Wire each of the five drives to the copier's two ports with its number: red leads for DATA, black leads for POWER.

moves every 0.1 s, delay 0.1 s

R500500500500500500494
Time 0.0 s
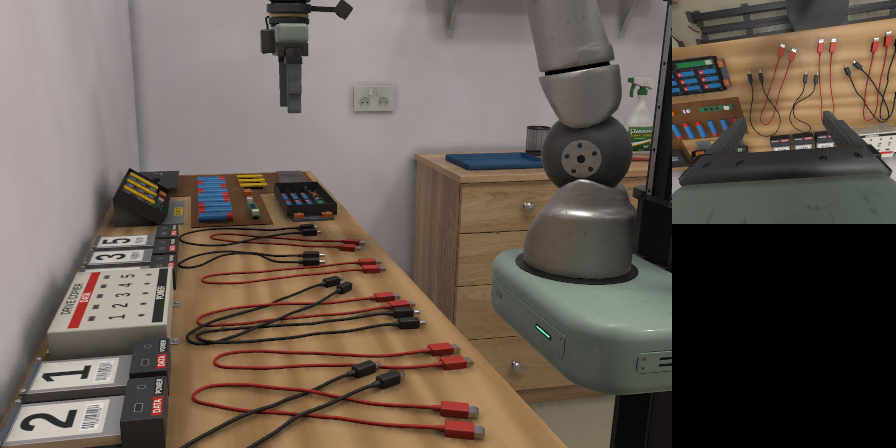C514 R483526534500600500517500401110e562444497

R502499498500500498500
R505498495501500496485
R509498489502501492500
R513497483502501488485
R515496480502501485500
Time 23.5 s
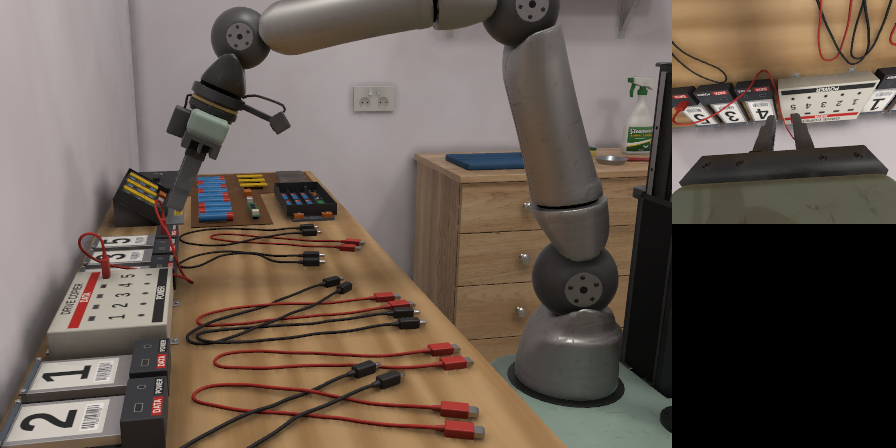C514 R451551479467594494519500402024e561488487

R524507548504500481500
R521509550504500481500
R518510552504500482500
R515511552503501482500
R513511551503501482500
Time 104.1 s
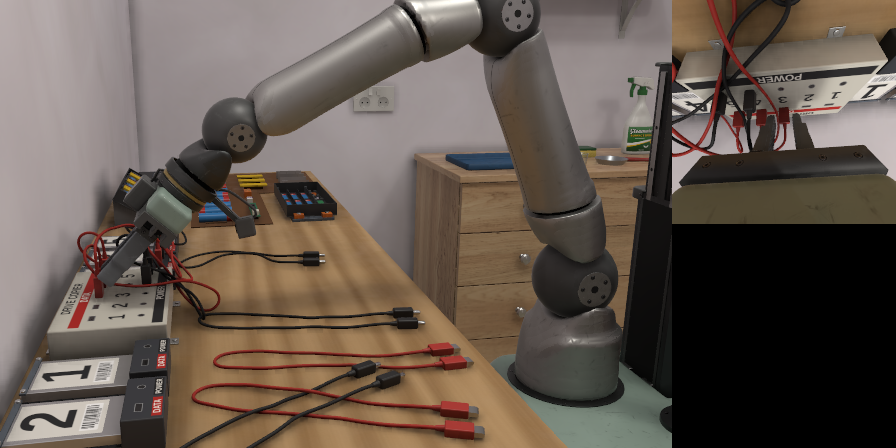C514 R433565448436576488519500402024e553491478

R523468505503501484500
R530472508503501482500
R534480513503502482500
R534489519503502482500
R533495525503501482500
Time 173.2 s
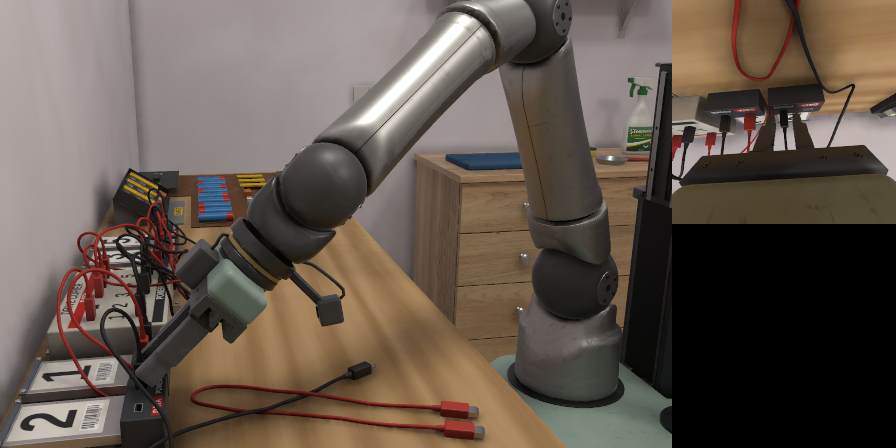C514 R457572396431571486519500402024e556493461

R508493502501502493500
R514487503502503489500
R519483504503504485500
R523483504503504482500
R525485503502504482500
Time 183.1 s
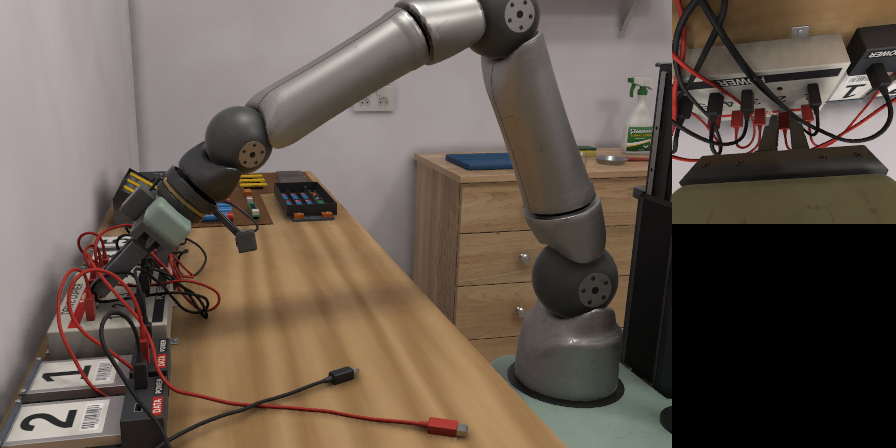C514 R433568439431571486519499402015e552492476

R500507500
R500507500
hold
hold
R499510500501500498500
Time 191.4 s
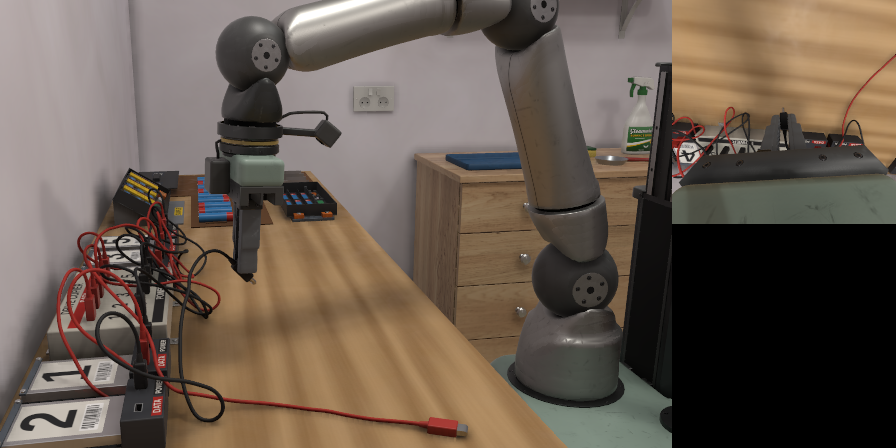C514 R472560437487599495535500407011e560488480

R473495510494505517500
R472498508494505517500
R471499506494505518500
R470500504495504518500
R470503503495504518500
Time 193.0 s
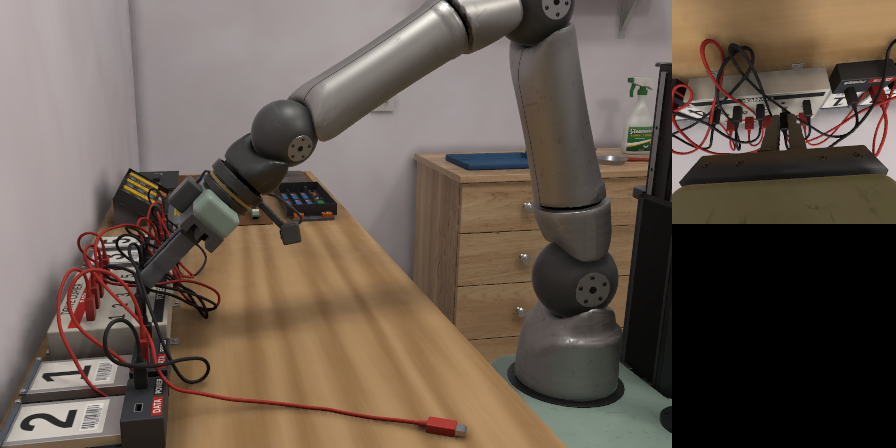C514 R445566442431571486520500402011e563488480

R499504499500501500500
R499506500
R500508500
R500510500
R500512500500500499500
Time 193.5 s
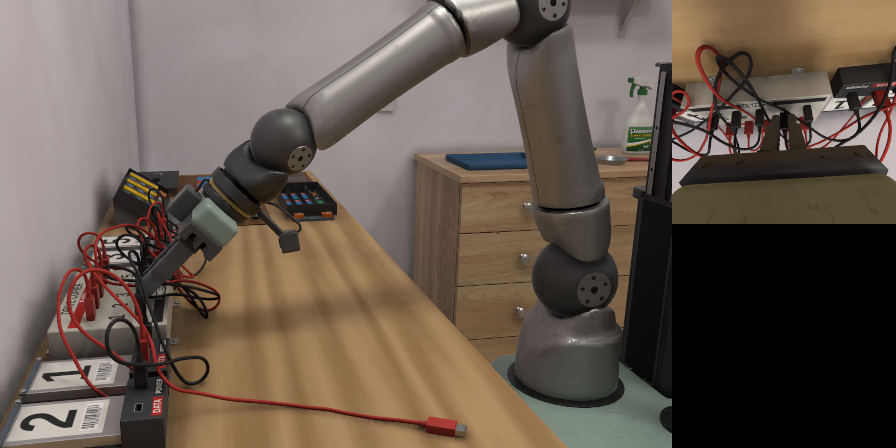C514 R445569441430570486519500402011e562488479

R499517500501500497500
R499518500
R499516500
R499515500
R499510500
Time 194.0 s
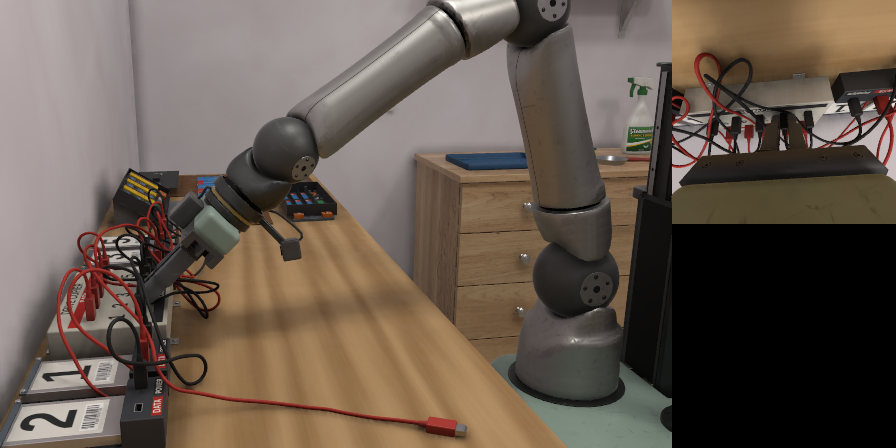C514 R445571442430570486519500402011e561488478

R499505500500500498500
R499502500
R500499500
R500498500
R500498500500500500500
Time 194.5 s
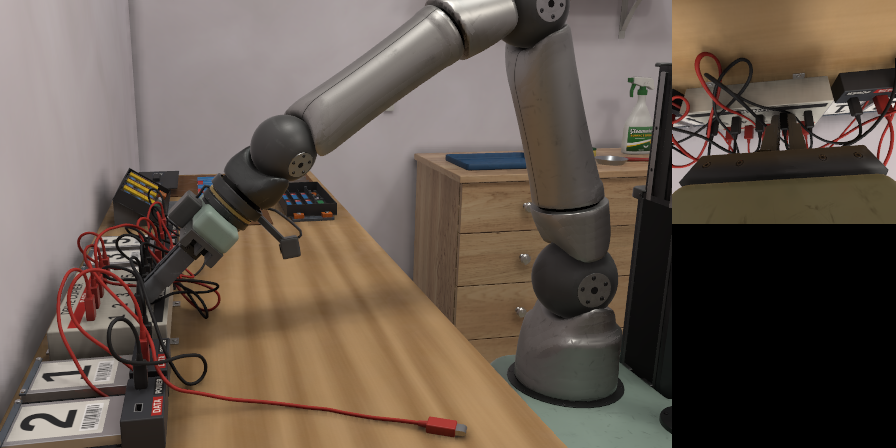C514 R445571442431571486519500402011e561488479

hold
hold
R500498500500500501513
hold
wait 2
R503498500500501498500
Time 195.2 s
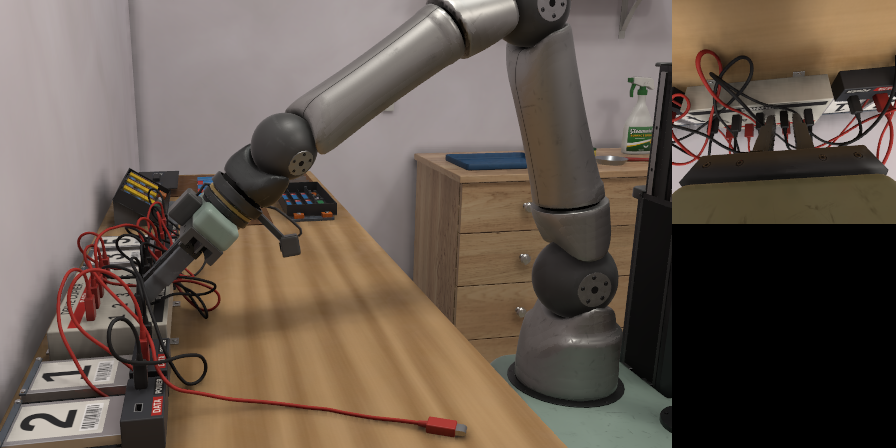C514 R445570442430571487519500402024e562488479

R508494502501502495500
R515487503502503491500
R524480502502504486500
R531479499502505483500
R534482494502505482500
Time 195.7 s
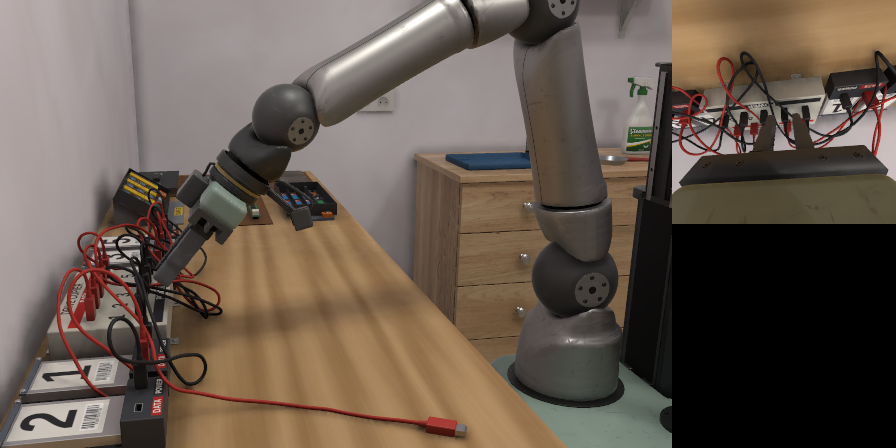C514 R454563442442581492514500401024e567487480

R535486488502506482500
R536490484502506482500
R536493480502506481500
R534496478501506481500
R532500475500506481500
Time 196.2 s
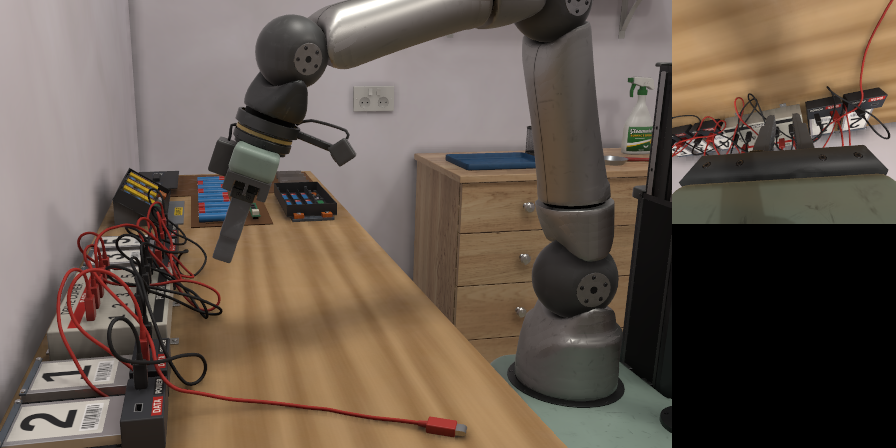C514 R473557434473596499503500400024e566487478

R530503473500506481500
R528505471500506482500
R528506470499506482500e476508493
R528507470498506482500
R525509470498506482500
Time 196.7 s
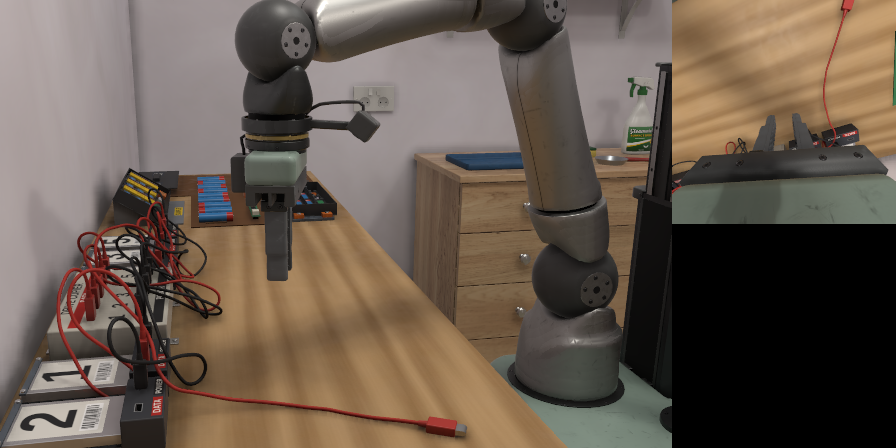C514 R488558420504600500493500400024e558490474

R526510468498505482500
R526511468497506482500
R527511470497506482500
R527513472496506482500
R527515474496506482500
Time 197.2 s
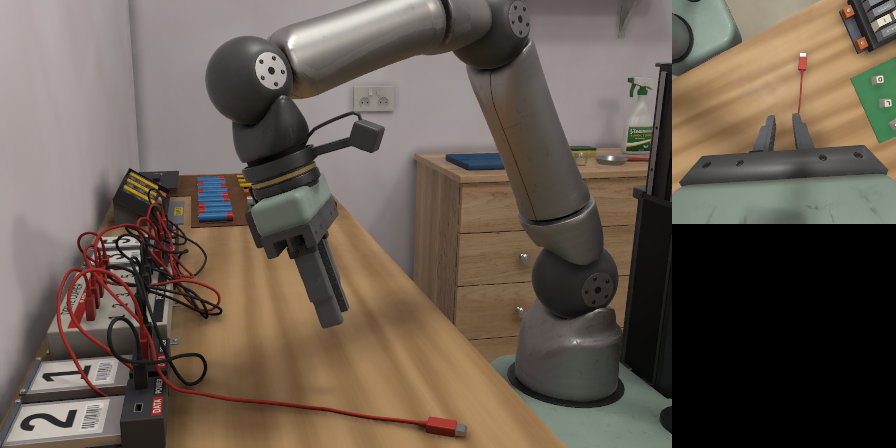C514 R504564402540591492480500402024e544496468

R526517478496505483500
R523516483496504486500
R517512489497504490500
R510507494498502494500
R504504497
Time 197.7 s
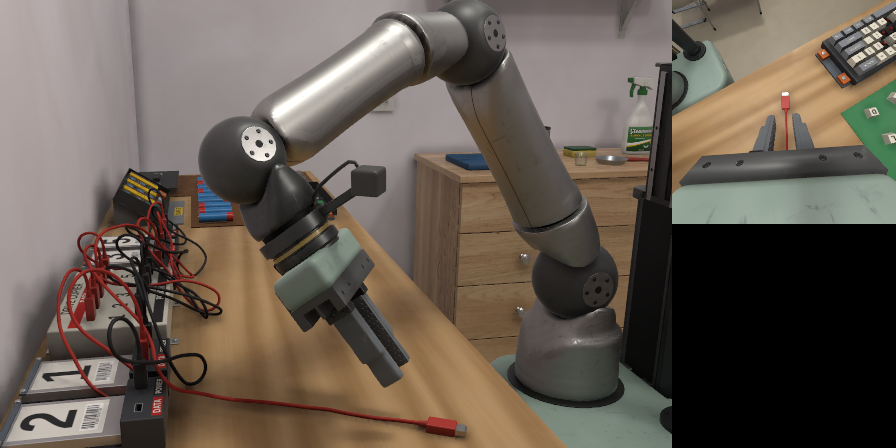C514 R516572392561578482472500404024e538500466

R502502499
R501501500500501500500
hold
hold
hold
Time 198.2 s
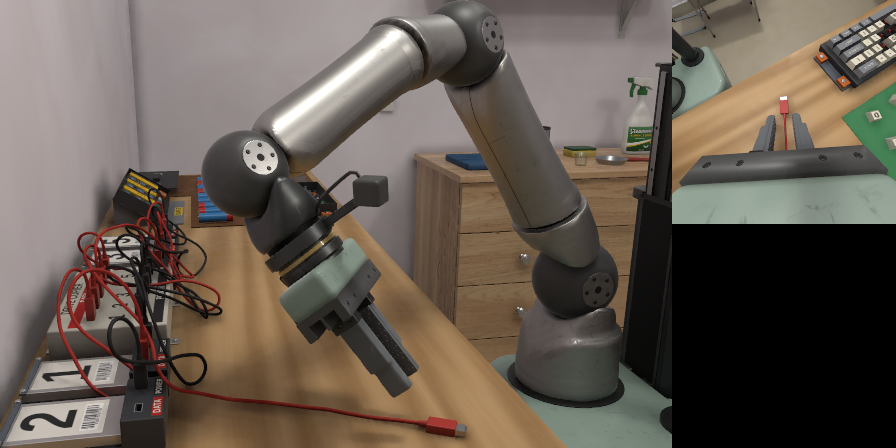C514 R517573392561577482471500404024e539500466

R505503498499500498500
R511508497499501495500
R513511497498501495500
R513512496498501495500
R511512497499501496500
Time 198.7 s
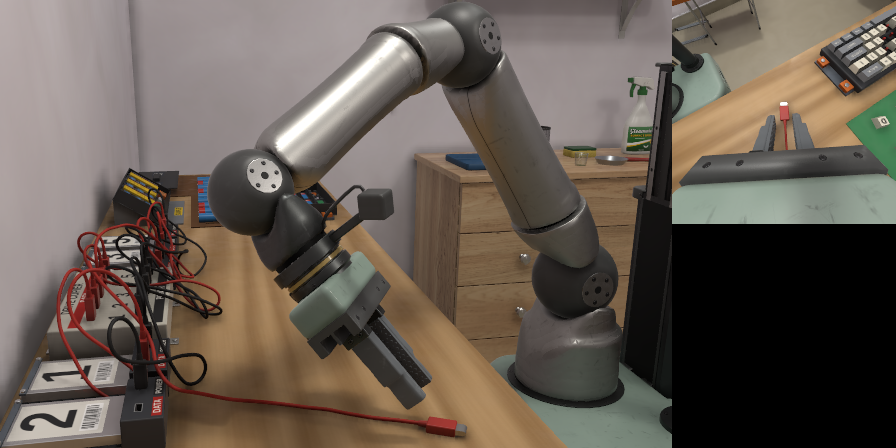C514 R520576391565573480470500405024e538500466

R507512498
R504508499
R502505499
hold
R500501500
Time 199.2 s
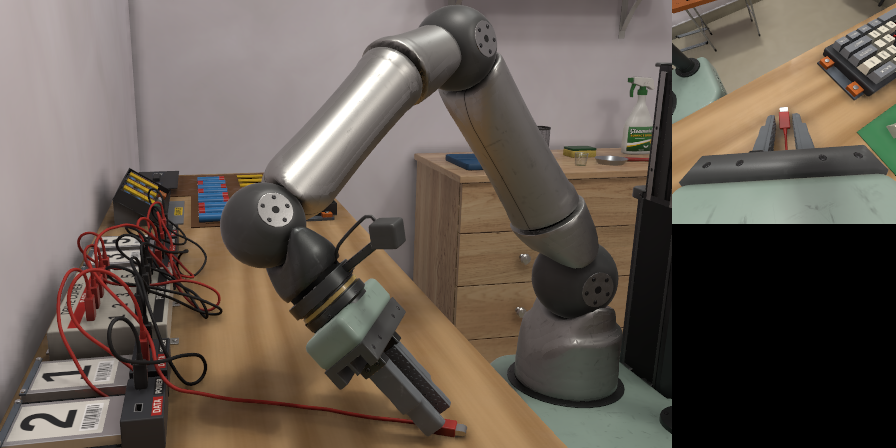C514 R524581389568571478469500405024e536501465

R500501500500500500476
R500500500
hold
hold
hold
hold
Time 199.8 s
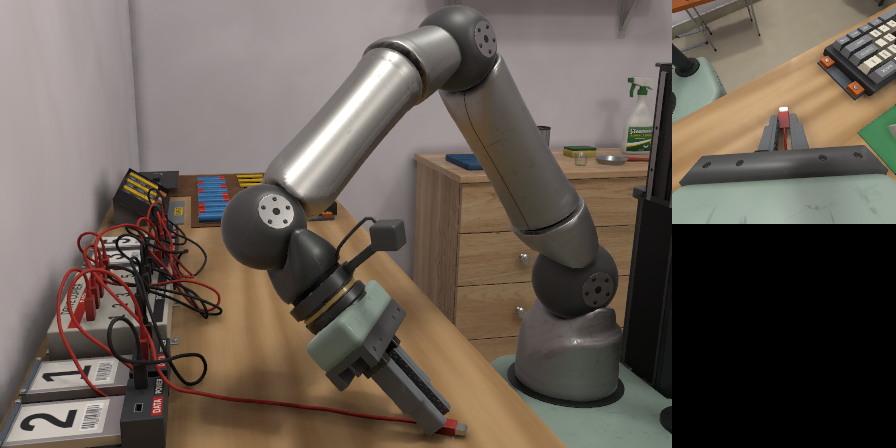C514 R524581389568571478469500405015e536501465

R499493500501499503500
R497486500502498507500
R491480500503496511500
R484479500504495515500
R479480501504495517500
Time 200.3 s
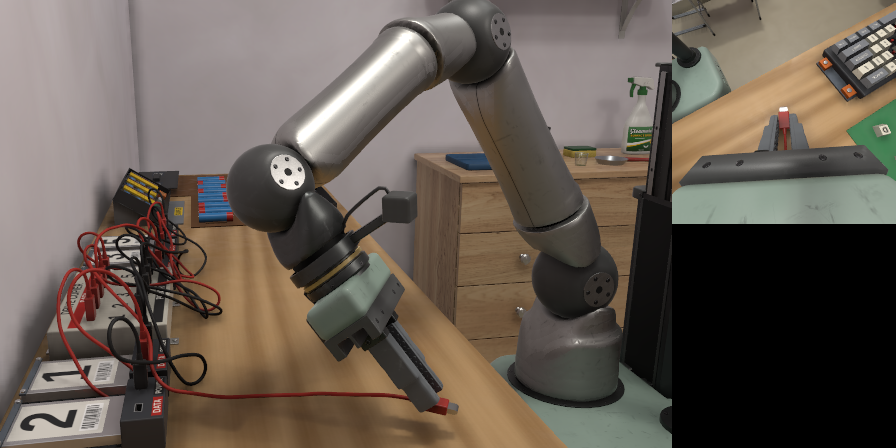C514 R520573389556581485475500403015e542498465

R476482501504494517500
R473485501504494517500
R473486501504494518500
R473487501503494518500
R473488500502494518500
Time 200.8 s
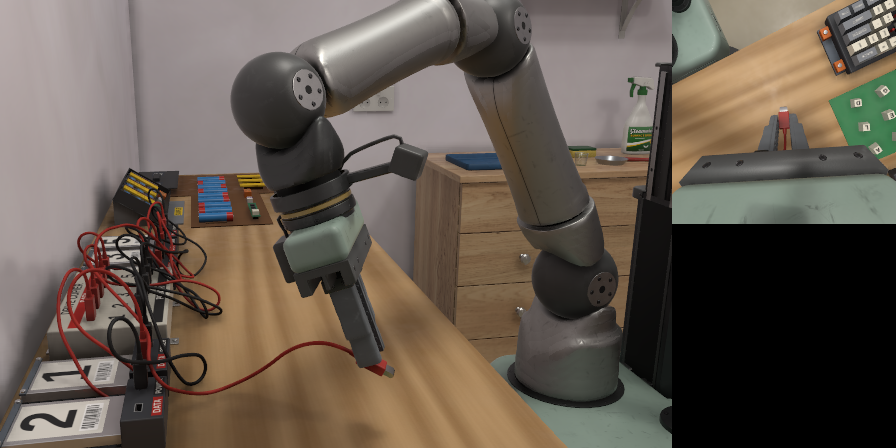C514 R506565390527596496486500401015e546497462

R472490500502495518500
R472491500502495518500
R472493499501494518500
R471495499501494519500
R471497498501494519500
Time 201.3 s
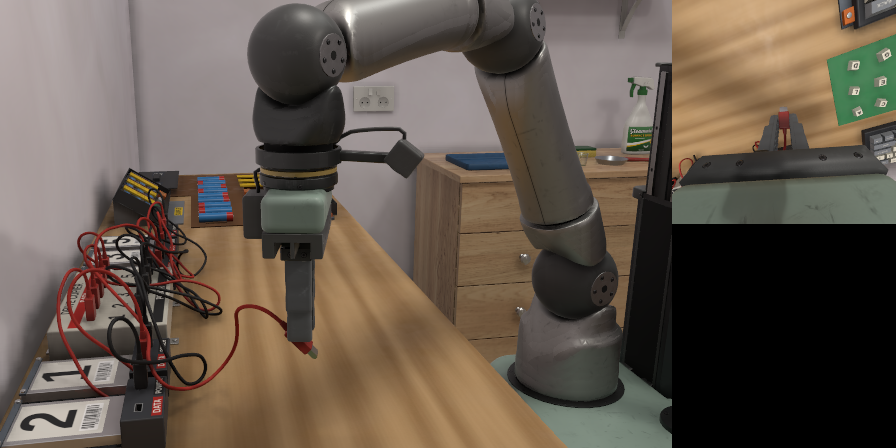C514 R490560390493600500497500400015e550495461

R471498497500494518500
R471499497499494518500
R470500497499495518500
R470502496499495518500
R470504496498494518500
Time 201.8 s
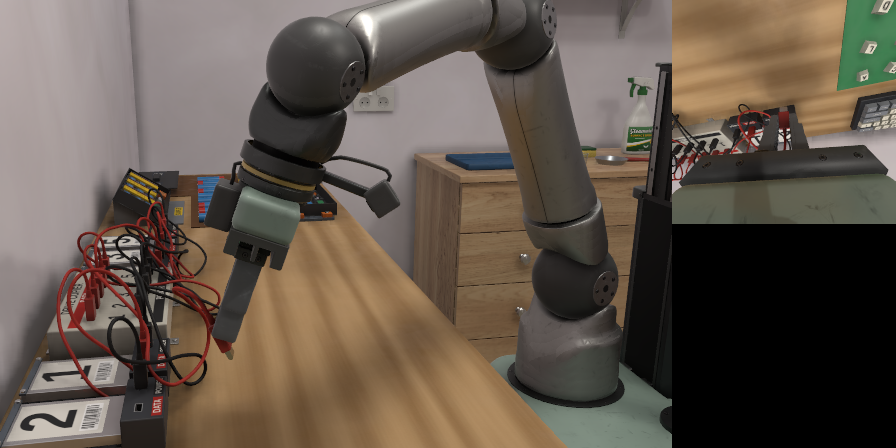C514 R474560388460592497507500400015e552494460

R471505497498494518500
R473507497498495518500
R479512497498495516500
R485515498498495513500
R491514499498497510500
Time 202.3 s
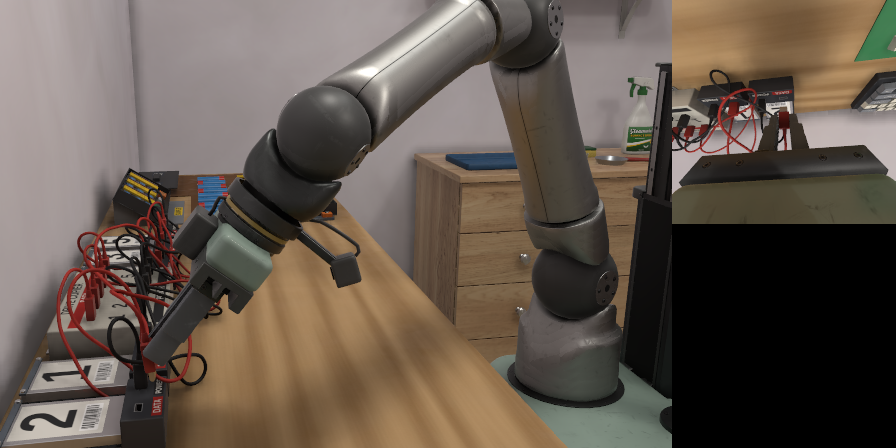C514 R460565387435575489518500402015e554494459

R496510499498498506500
R498505499499499503500
R499503500
hold
hold
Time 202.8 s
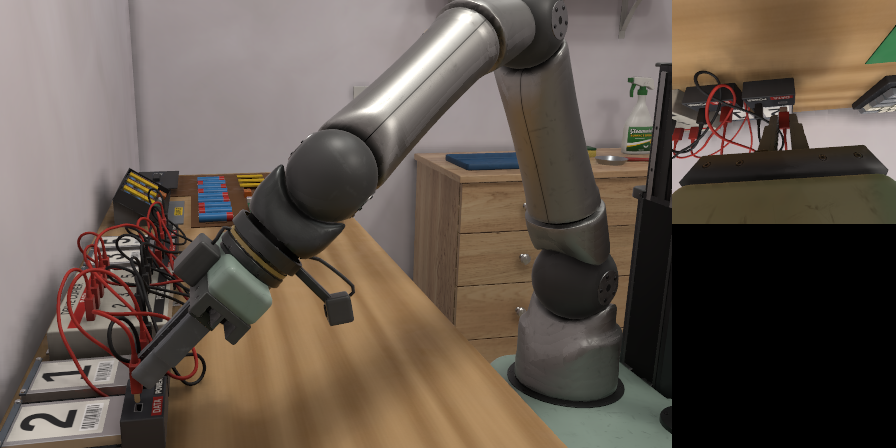C514 R459568386431571486520500402015e554494459

hold
R500501500
R500504500
R500506500
R500507500
R500509500
R500512500
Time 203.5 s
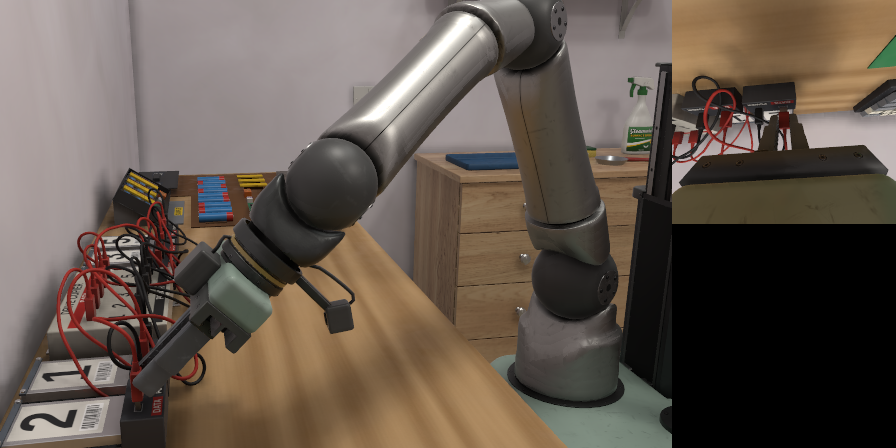C514 R459571386431571486519500402015e554494458

R499516500500500498500
R499519500501500496500e489505498
R499519500
R499514500
R500509500501500498500
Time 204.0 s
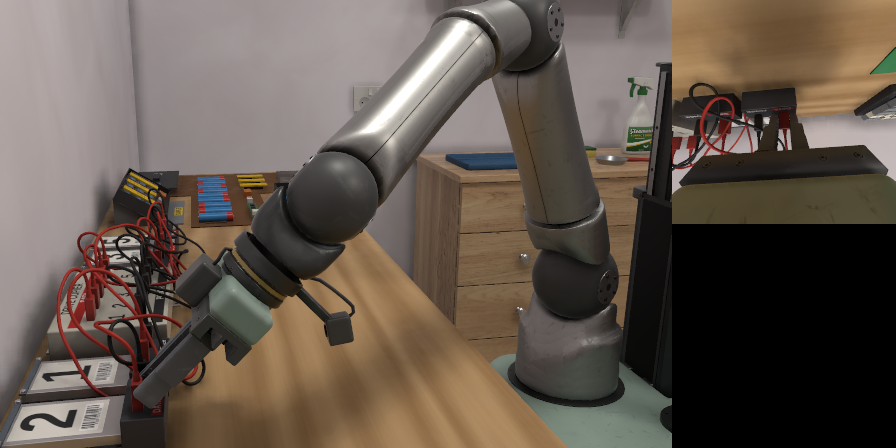C514 R459573386430570486519499402015e553495458

R500504500
R500500500501500499500
R500498500
R500497500
hold
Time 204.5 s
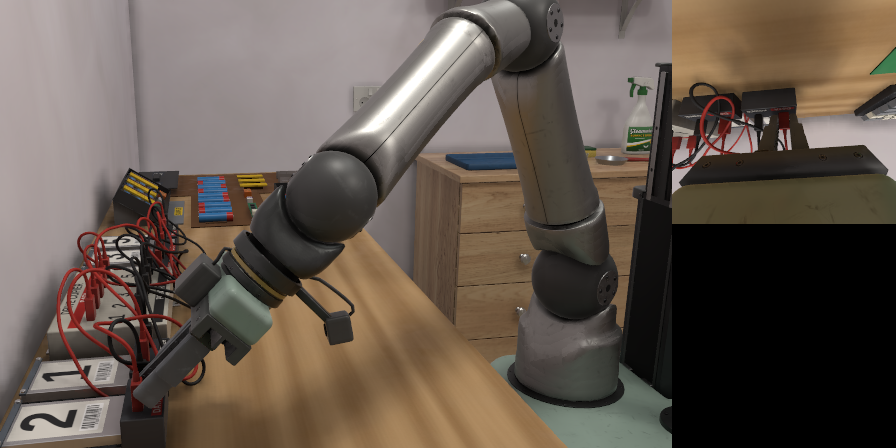C514 R459573386431571486519500402015e553495458

hold
R500497500500500501510
R500497500500500501509
hold
hold
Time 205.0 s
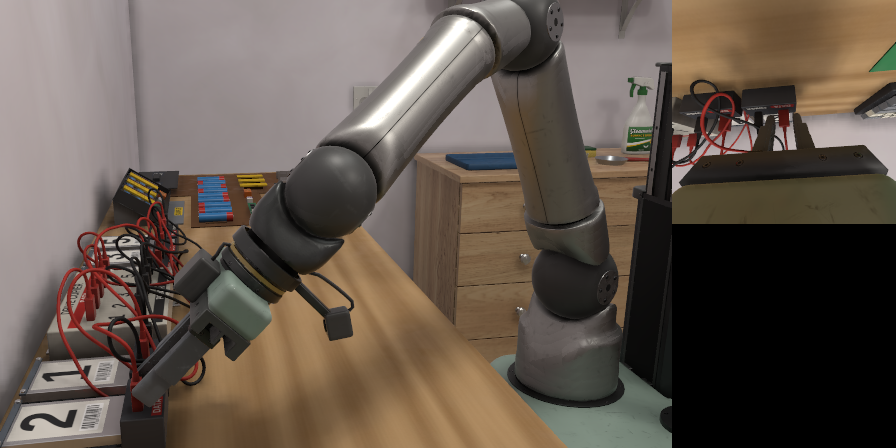C514 R459572386431571486519500402024e553495458

R504497501500500499500
R510492502500500497500
R520483505501500495503
R530473510502501492500
R536467515502501490510
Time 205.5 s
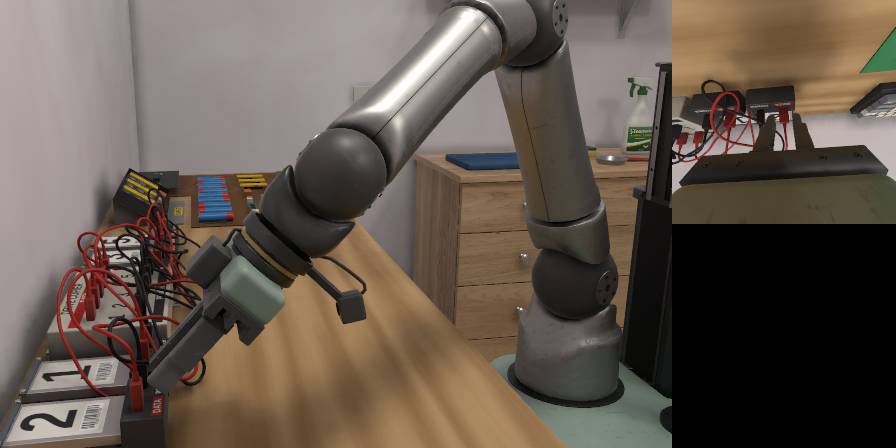C514 R466566388435575487519500402027e559491463

R536467520502501490500
R531470528502501490516
R525474537502501490500
R518479544502501491517
R513482549502501492500
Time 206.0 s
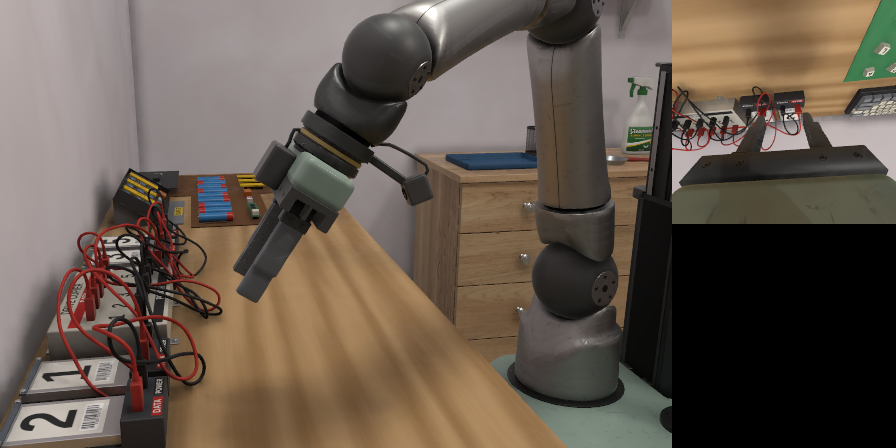C514 R481551401448585490518500402053e571487473

R509485552502501492517
R506487553501500492500
R504488551501500493516
R504489549502500494500
R503491541502500495507
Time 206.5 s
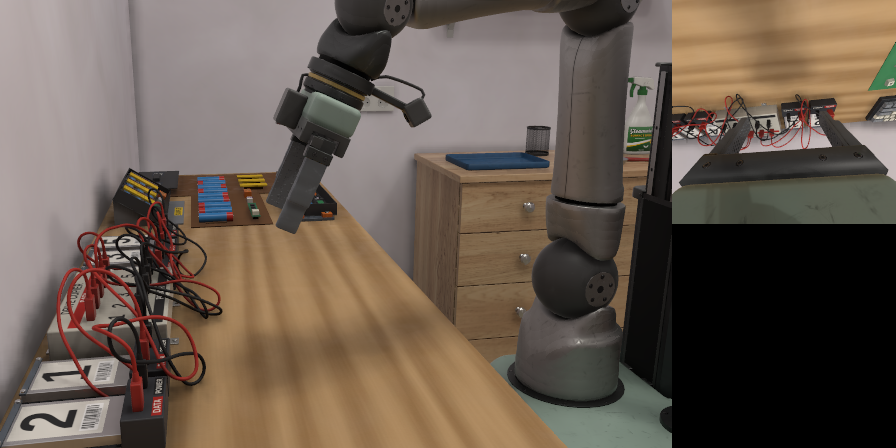C514 R487542431461592493517500402102e587485483

R502494530501501496500
R501497518
R501498508500500499500
R500499503
hold
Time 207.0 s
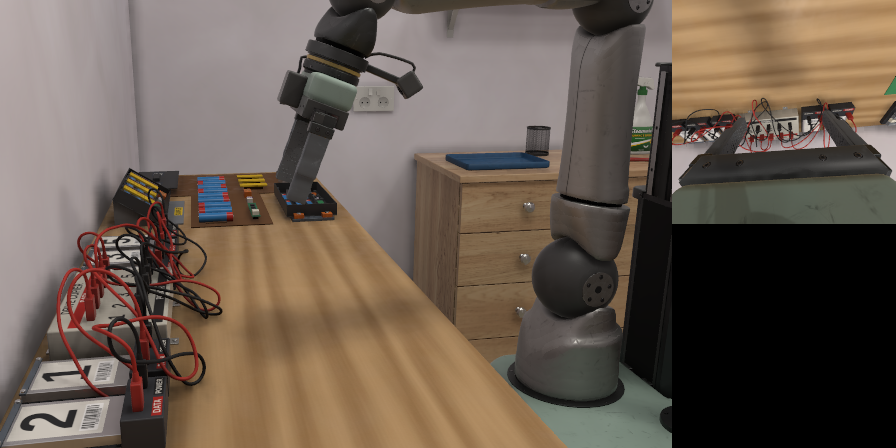C514 R488540443466594494517499401109e590485484

hold
hold
hold
hold
hold
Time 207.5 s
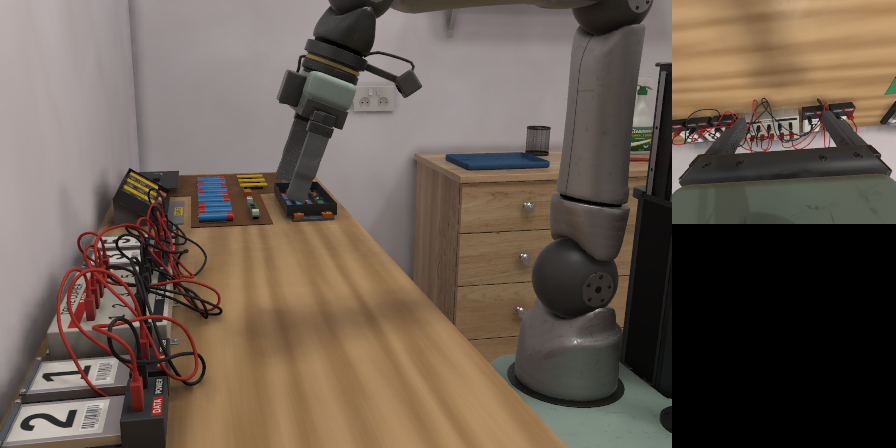C514 R488540443466594494517500401109e590485484

hold
hold
hold
hold
hold
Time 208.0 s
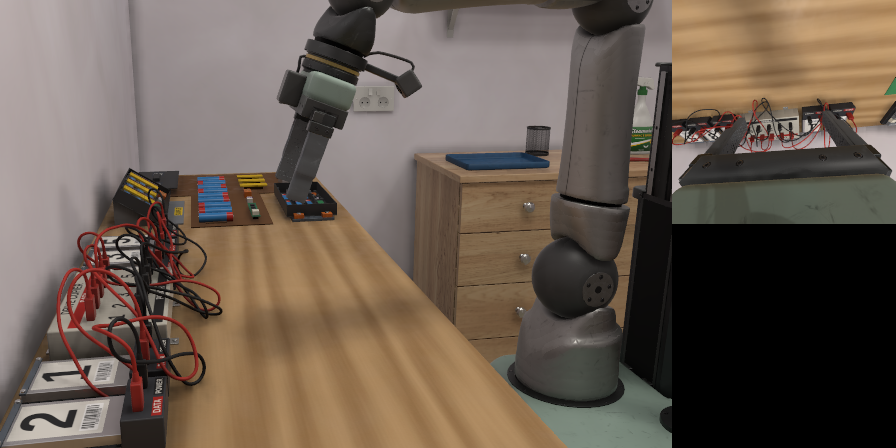C514 R488540443466594494517500401109e590485484

done
